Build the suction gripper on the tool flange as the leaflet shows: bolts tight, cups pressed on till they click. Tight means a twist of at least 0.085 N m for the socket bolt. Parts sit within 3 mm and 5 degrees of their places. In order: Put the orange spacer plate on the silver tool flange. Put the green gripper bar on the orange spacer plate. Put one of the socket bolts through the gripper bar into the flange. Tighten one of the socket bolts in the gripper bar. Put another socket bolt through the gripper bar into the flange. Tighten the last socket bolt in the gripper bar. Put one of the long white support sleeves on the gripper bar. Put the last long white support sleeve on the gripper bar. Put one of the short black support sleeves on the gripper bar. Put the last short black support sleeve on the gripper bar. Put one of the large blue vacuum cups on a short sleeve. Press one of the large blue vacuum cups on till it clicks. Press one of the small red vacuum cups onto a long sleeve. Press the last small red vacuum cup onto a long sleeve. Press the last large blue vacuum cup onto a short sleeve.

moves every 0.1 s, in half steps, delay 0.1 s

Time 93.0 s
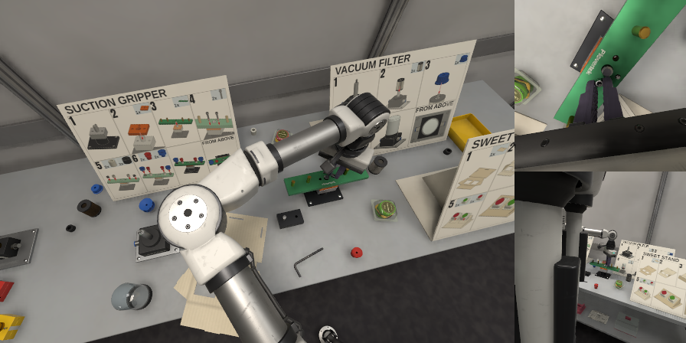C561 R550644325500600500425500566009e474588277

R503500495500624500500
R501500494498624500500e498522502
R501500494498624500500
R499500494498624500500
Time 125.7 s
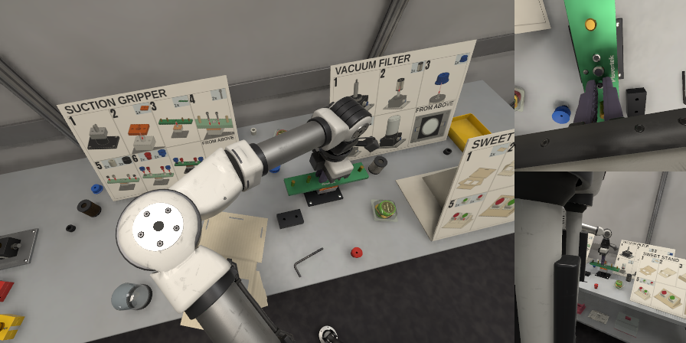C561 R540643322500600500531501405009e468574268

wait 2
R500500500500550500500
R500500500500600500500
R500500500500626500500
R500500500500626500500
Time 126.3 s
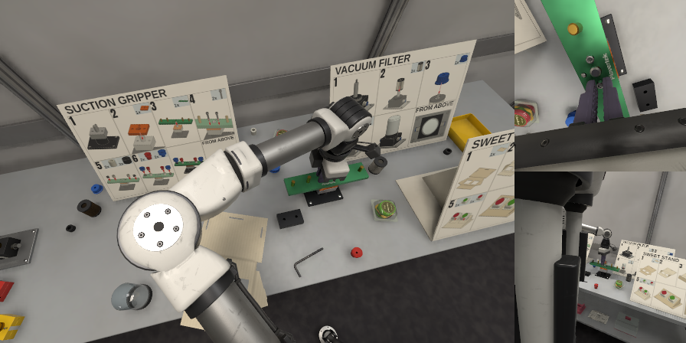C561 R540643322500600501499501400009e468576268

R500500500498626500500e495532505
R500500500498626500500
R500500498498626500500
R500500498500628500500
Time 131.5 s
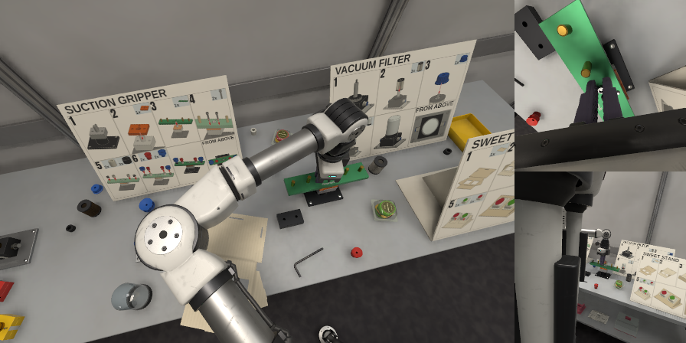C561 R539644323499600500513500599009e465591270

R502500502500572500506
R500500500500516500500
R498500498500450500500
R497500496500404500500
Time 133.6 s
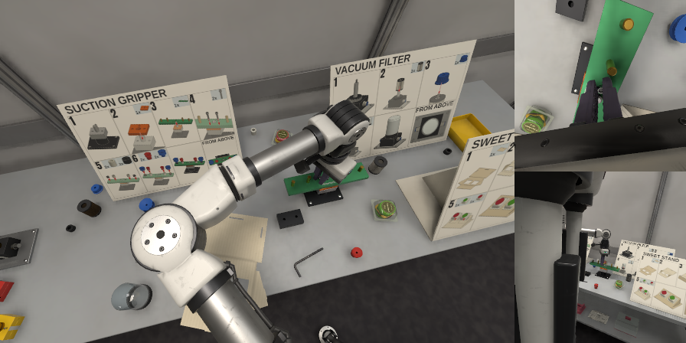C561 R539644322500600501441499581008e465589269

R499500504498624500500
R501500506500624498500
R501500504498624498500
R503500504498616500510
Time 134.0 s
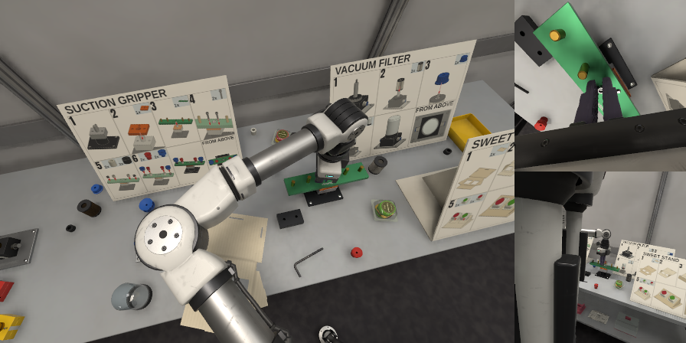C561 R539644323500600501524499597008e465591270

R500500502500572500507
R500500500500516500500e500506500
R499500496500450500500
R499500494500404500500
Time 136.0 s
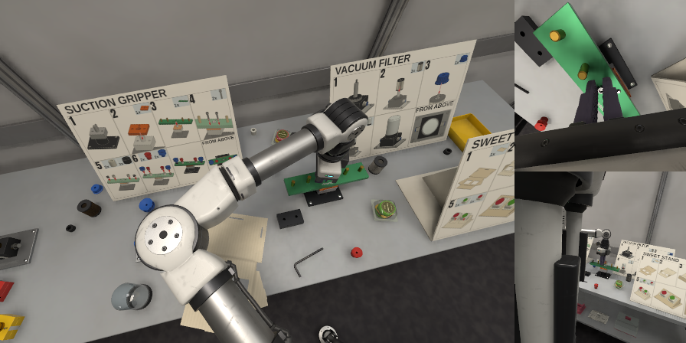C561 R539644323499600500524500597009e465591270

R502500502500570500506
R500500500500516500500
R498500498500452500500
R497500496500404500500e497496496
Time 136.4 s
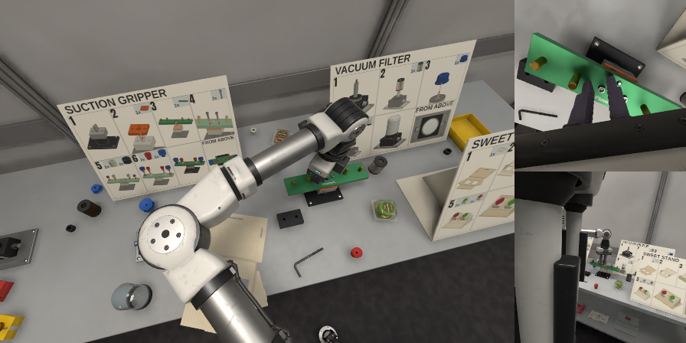C561 R539644323499600501557500582019e466592270

R499500494500380500500
R499500494500376500500
R501500496502376500500
R503500495502376500500
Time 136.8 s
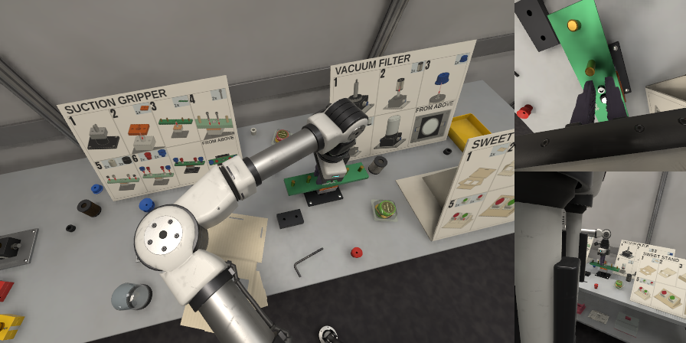C561 R539644322499600500478500598015e465591270

R503498495502376500500e500488498
R503500495500384500485
R504500497500428500500
R502500500500484500500
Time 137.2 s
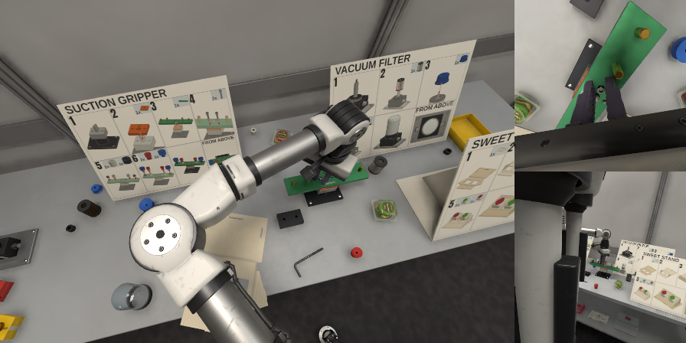C561 R540644321499600500413499550015e465588269

R498500502500550500500
R496500503500596500500
R497500505500620500500
R497500505498624500500
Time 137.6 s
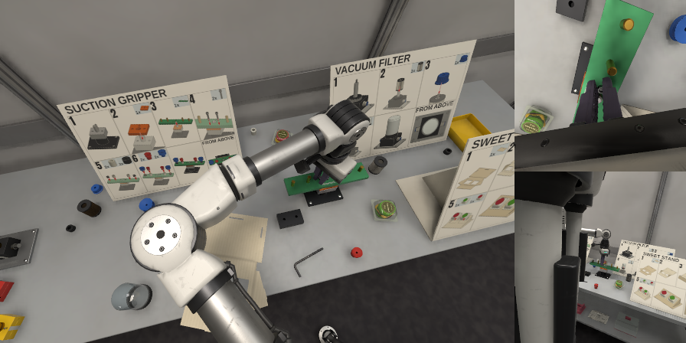C561 R539644322499600501440499580008e465588269

R499500504498624500500e501520504
R499500506498624500500
R501500504498624498500
R503500504498616500510
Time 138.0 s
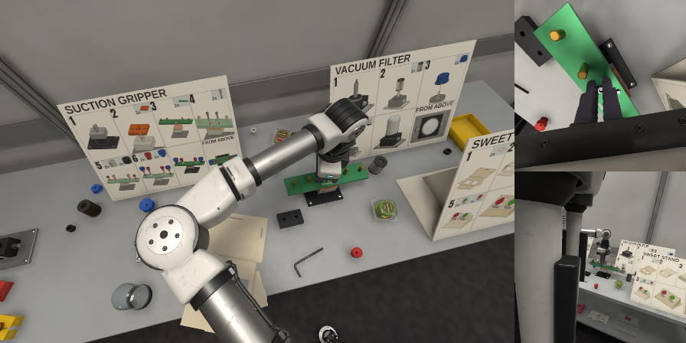C561 R539644323499600501524500597008e465592270

R502500502500572500507
R500500500500516500500
R499500496500450500500
R499500494500404500500
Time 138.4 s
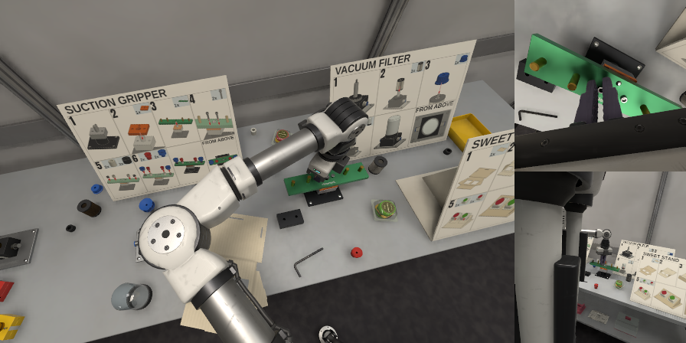C561 R539644323499600501558500582012e466593270

R499500494500380500500
R499500496500376500500e497492496
R499500496500376500500
R501500496502376500500
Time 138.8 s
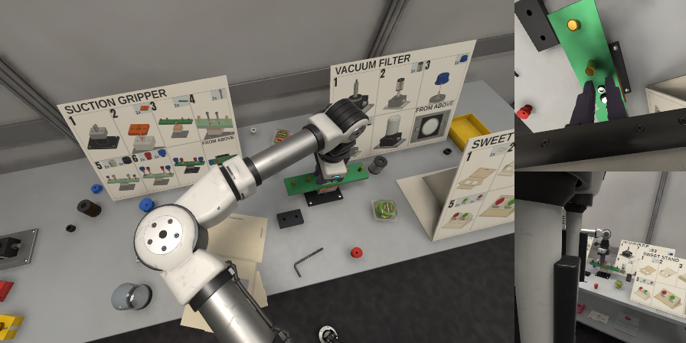C561 R539644322499600500468500595015e465590270

R503500495502376500500
R505500495502384500485
R504500497500428500500
R500500500500484500500
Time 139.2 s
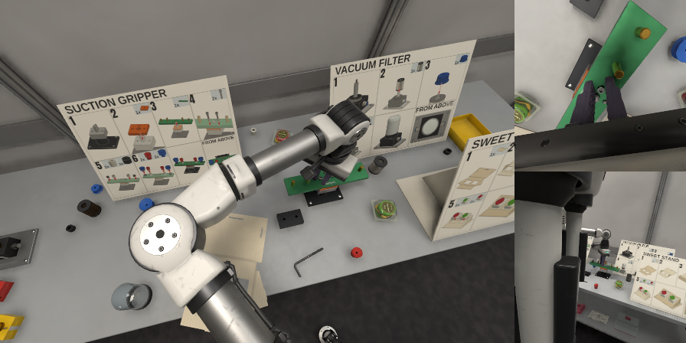C561 R540644321499600501412499548015e465587269

R498500502500550500500e498512500
R496500503500596500500
R497500505498620500500
R497500505498624500500
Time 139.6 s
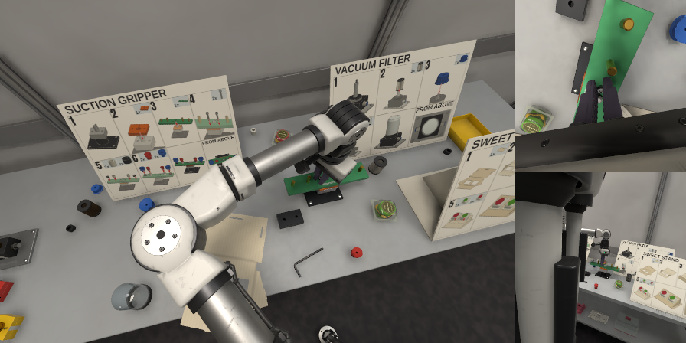C561 R539644322499600501450499587009e465589269

R499500504498624500500
R499500506500624498500
R501500506498624498500e503518506
R501500504498614500510
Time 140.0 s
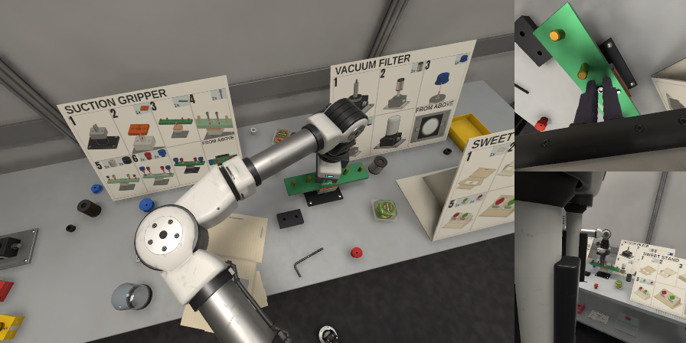C561 R539644323500600500535500594009e465592270

R500500502500570500506
R500500500500524500500
R500500500500500500500
hold
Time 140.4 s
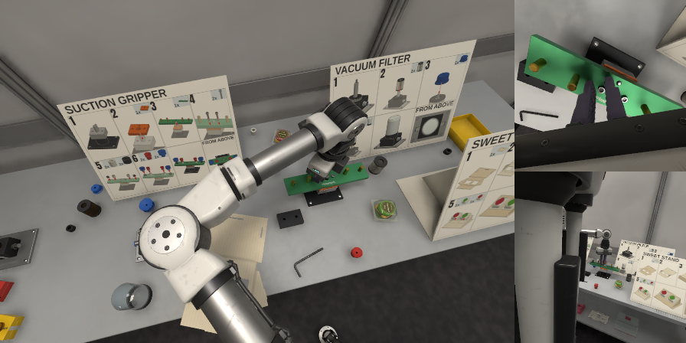C561 R539644323500600500561500579015e466593271

hold
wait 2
R500500498500452500500
R499500494500402500500
R499498494500378500500
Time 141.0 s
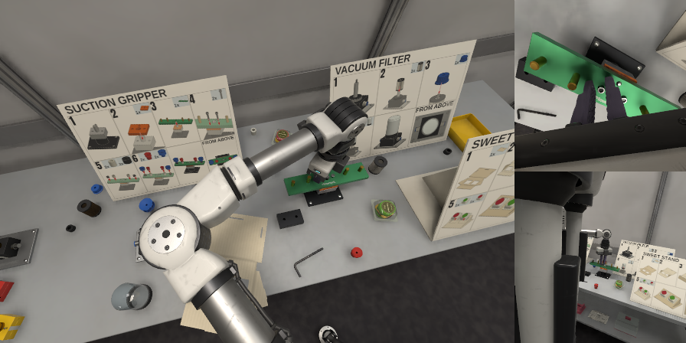C561 R539644323500600500552500586015e466593270

R499498494500376500500e497494496
R499500494500376500500
R501502496500376500500
R503500495500376502500
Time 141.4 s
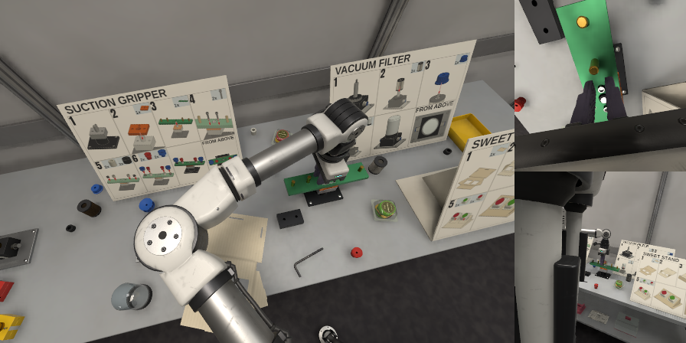C561 R539644322500600500468500595015e465591270

R506500497502384502485
R504500497502428500500
R500500500500484500500
R498500500500550500500
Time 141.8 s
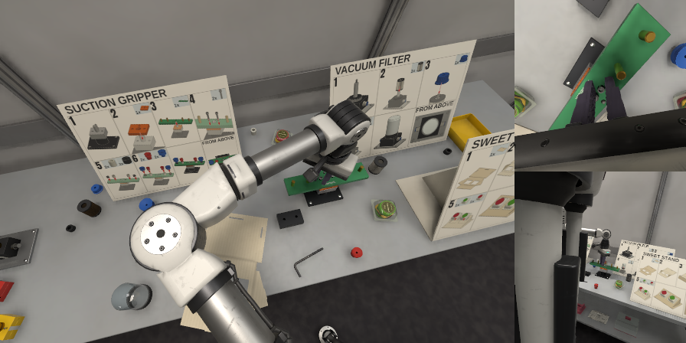C561 R540644321499600501412499548012e465587269

R496500503500596500500
R497500505500620500500
R497500505498624500500e501520504
R499500504498624500500
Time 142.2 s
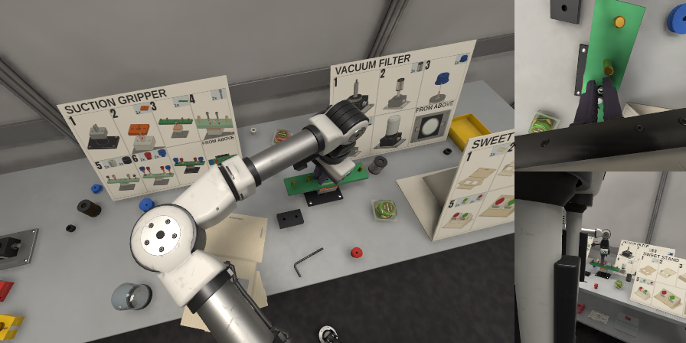C561 R539644322500600501450499586009e465589269

R501500506498624500500
R501500506498624500500
R503500504498616500510
R502500502500572498506
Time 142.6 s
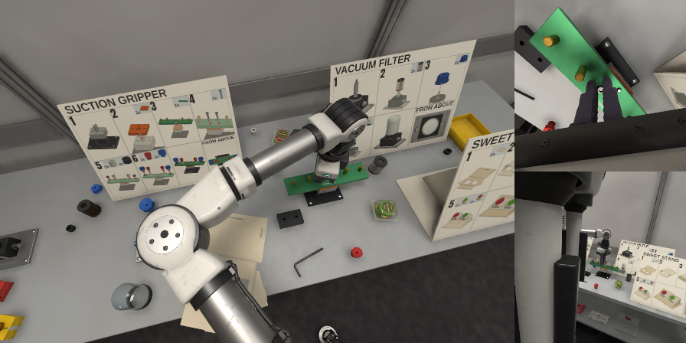C561 R539644323499600500544500590009e466592271

R500500500500516498500
R499500496500450500500
R497500496500404500500e497494496
R499500496500380500500
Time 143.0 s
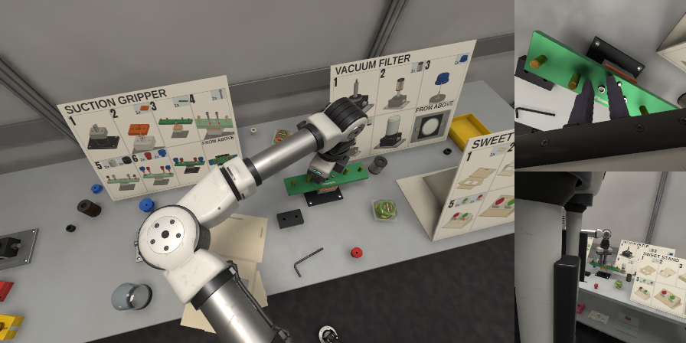C561 R539644323500600500551500586015e466592270

R499500494500376500500
R501498494500376500500e500490498
R501500494500376500500
R503500495502376500500
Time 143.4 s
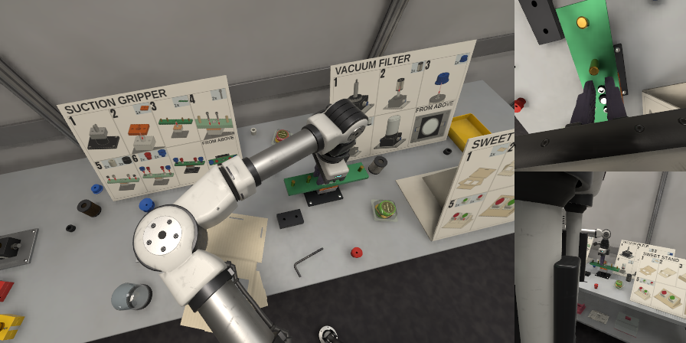C561 R539644322500600500468500595015e465590270

R504500497502384500485
R504498497500428500500
R502500500500484500500
R498502502500550500500
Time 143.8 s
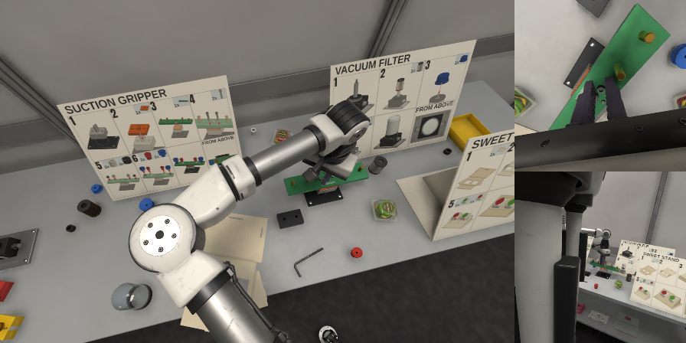C561 R540644321500600501412500548015e465588269

R496500503500596500500
R497500505498620500500
R497500505498624500500e501520504
R499500504500624500500
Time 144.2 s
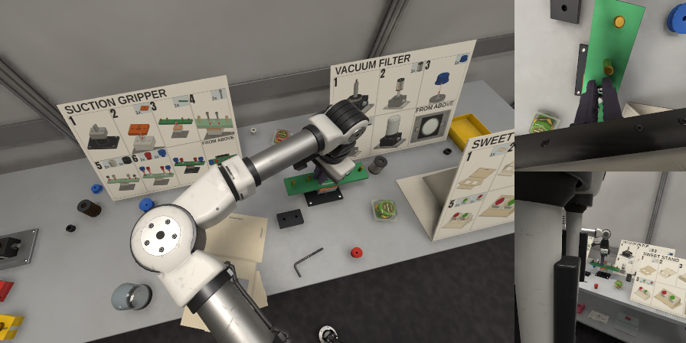C561 R539644322500600500450500586008e465589269

R499500506500624500500
R501500506500624500500
R503500504498616500510
R502500502500572500507
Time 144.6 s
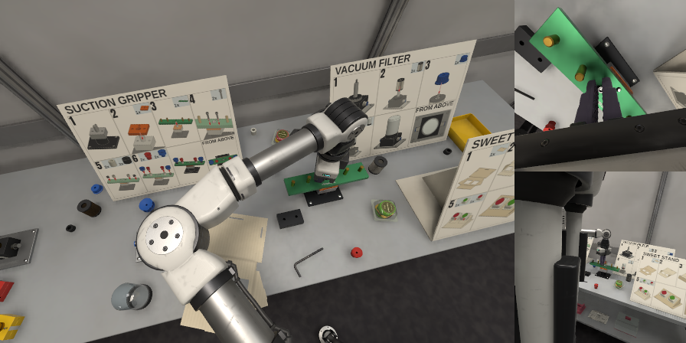C561 R539644323500600501535500594008e465592270

R500500500500516500500
R499500496500450500500
R497502494500402500500e497496496
R497500496500380500500
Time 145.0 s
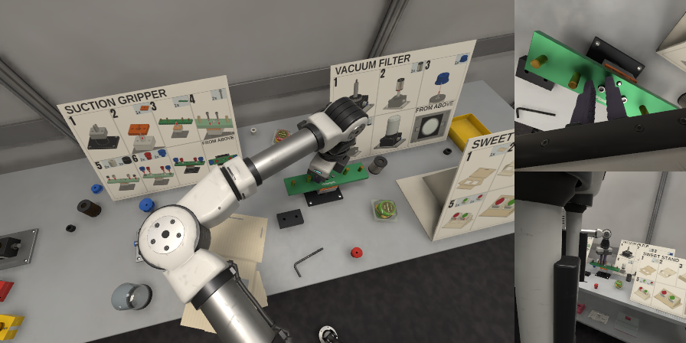C561 R539644323500600500551500586015e466592270

R499500496500376500500
R501500496500376500500
R503500493502376500500e497490496
R503500495502376500500
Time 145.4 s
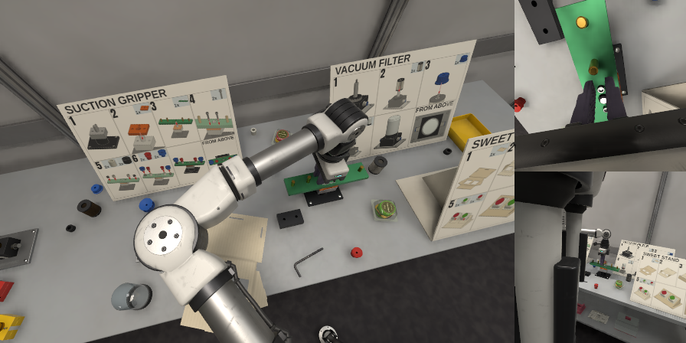C561 R539644322500600500468500595015e465590270

R503500495500386500485
R504500497500428500500
R502500500500484500500
R498500502500550500500
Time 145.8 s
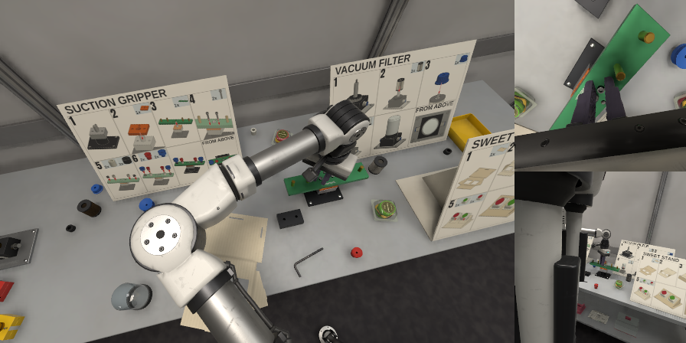C561 R540644321500600500412500548010e465588269

R496500503500596500500
R497500505500620500500
R497500505500624500500
R499500506500624500500e501522504
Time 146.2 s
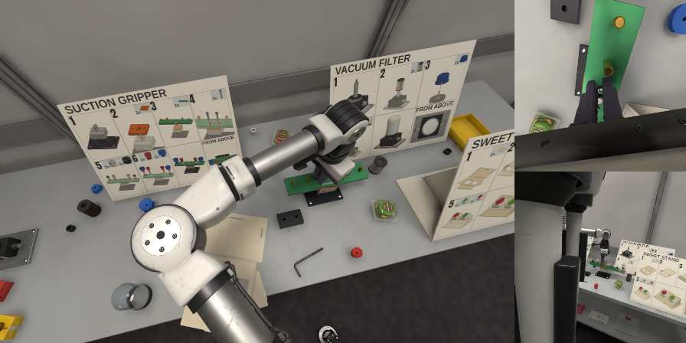C561 R539644322500600501460499592009e465590269

R501500506498624500500
R503500506498624500500
R503500504498614500510
R502500502500570500506
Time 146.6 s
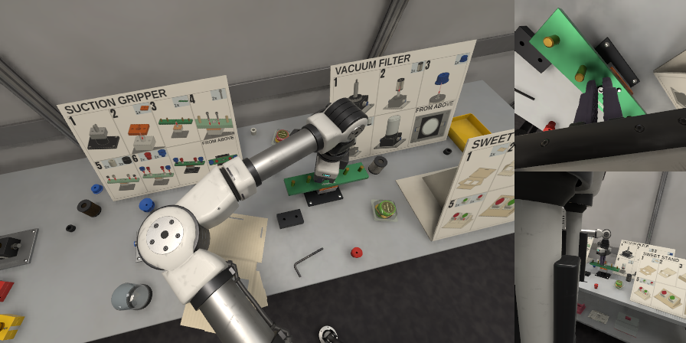C561 R539644323499600501544500590009e466593270

R500500500500516500500
R499500496500452498500
R499500494500404498500
R499500494500380500500
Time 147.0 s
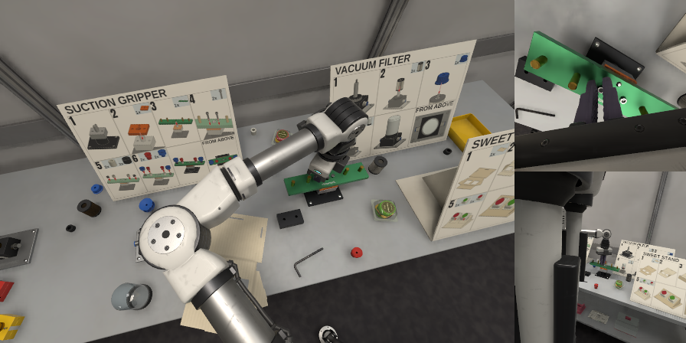C561 R539644323500600501551499586009e466593270

R501500494500376500500
R501500494500376500500e500492498
R501500494500376500500
R503500495500376500500
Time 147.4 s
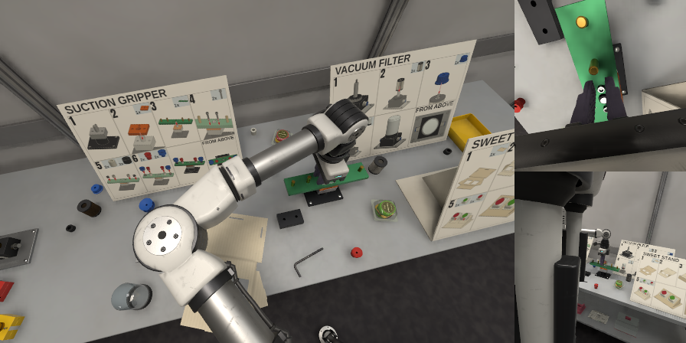C561 R539644322500600501468499595015e465590270

R504500497500384500485
R504500497500428500500
R502500500500476500500
R500500500
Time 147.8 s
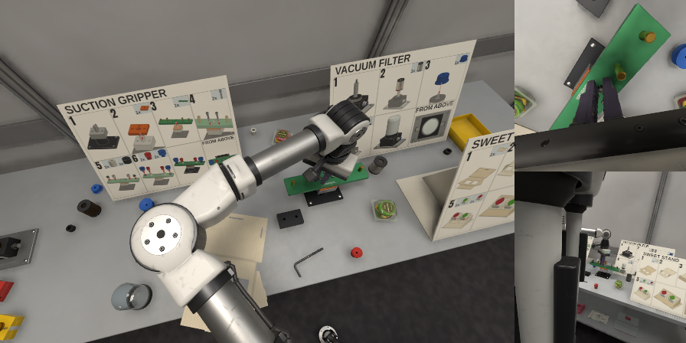C561 R540644321500600500412500548009e465588269

hold
hold
R498500502500550500500
R496500503500598500500
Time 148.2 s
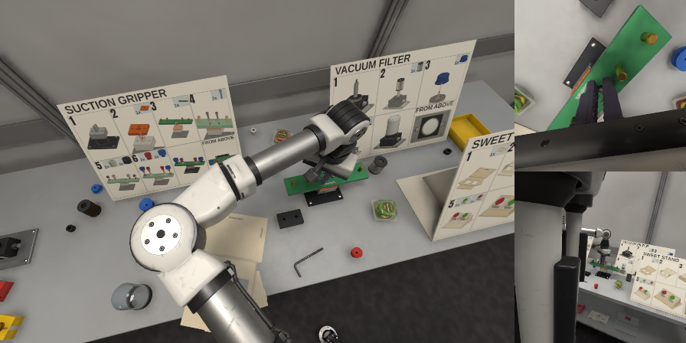C561 R540644321500600500412500548009e465588269

R497500505500622500500
R497500505500624500500e498522502
R499500506500624500500
R501500506498624500500
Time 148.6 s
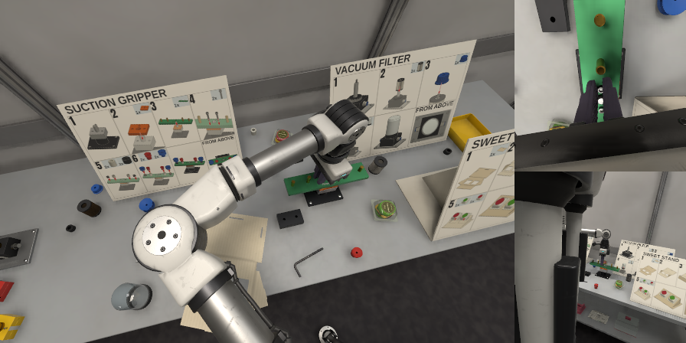C561 R539644322499600501481499598009e465592270

R501500506498624500500
R503500504498616500510
R502500502500572498506
R500500500500516500500
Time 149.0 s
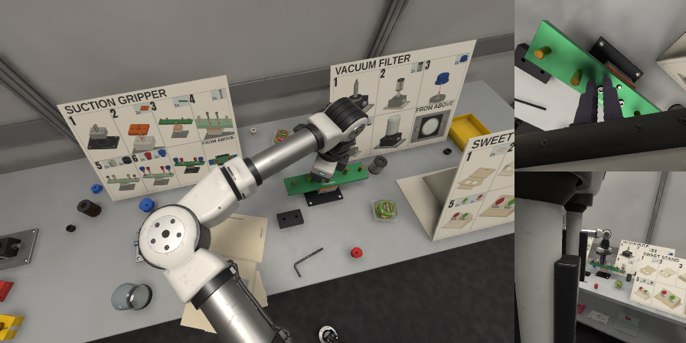C561 R539644323499600500552500585009e466593271

R498500498500452500500
R497500496500404500500
R499498494500380500500e495494495
R499498494500376500500
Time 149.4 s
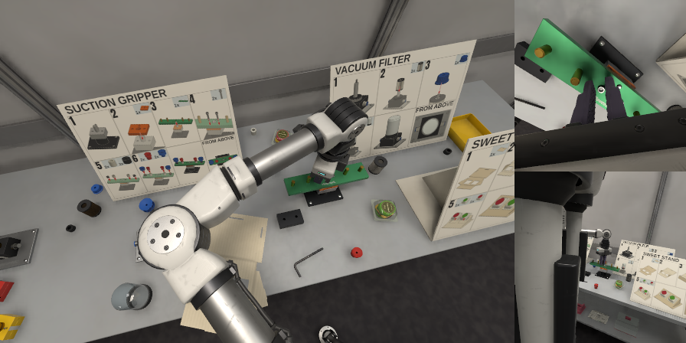C561 R539644323500600500522500598015e465592270

R501500494502376500500
R501500496502376500500
R503500495500376500500
R506500497500384500485
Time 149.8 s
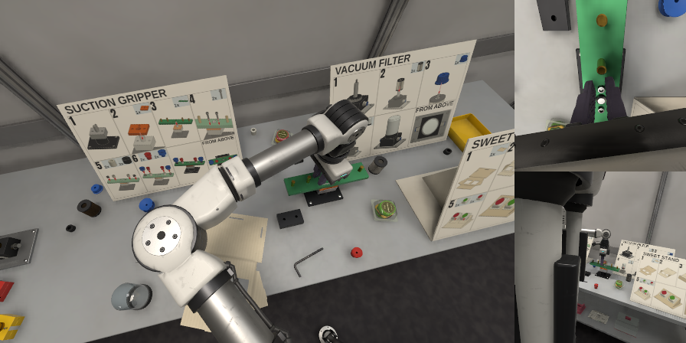C561 R539644322500600501439499579015e465589269

R504500497500426500500
R502500498500470500500
hold
hold
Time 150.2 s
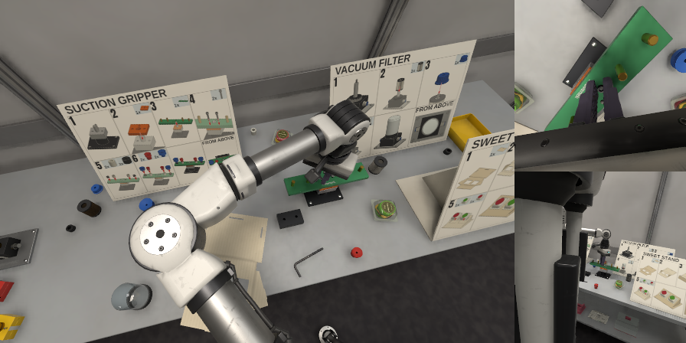C561 R540644321500600500411500545008e465587269

hold
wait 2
R498500502500550500500e500512502
R496500503500600500500
R497500505500624500500
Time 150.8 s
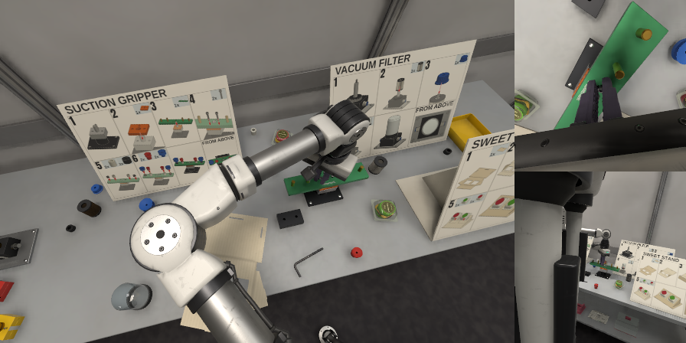C561 R540644321500600500423500563008e465588269

R497500505500626500500
R499500506500628500500
R501500506500628500500
R501500506500628500500e505518507
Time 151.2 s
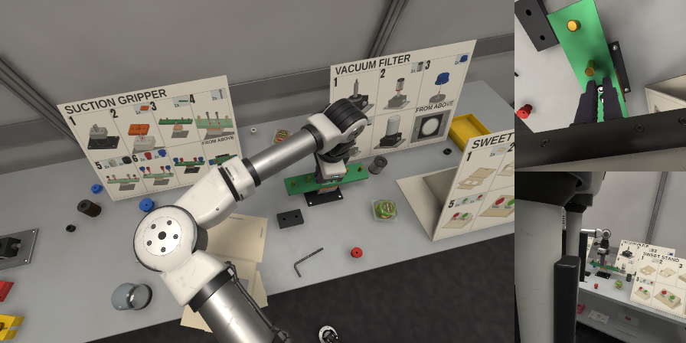C561 R539644322500600501501499600008e465591270

R501500504500618502500
R500500502500578502500
R500500500500534500500
hold
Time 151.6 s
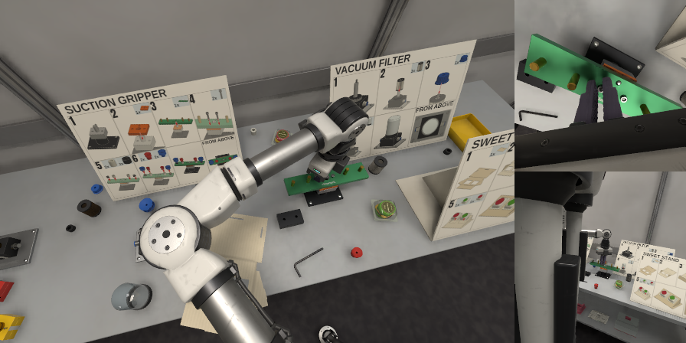C561 R539644323499600501563500578009e466594271

hold
R500500500498500500510
R500500500498500500506
hold
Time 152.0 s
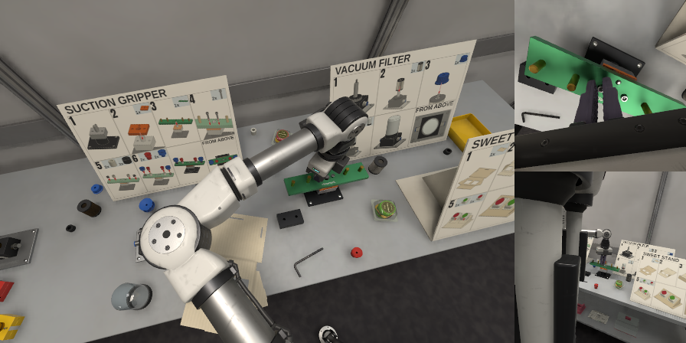C561 R539644323500600500564500577009e466594271

hold
R500498500
R500488500
R500474500500500500519
